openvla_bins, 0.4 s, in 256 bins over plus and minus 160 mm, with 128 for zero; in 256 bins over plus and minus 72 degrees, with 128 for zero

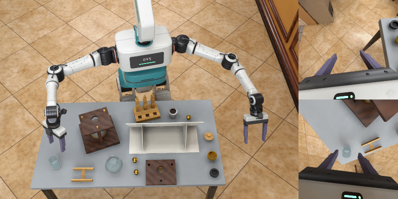R -508 252 1702, -10 73 67, 81 45 -38, 82. L 619 238 1809, 9 92 37, -99 12 -7, 96. Base. Camera 1655, -2 -62 -79

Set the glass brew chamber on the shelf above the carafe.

104 171 136 125 120 120 163 128 128 128 128 128 128 191 128 128 128
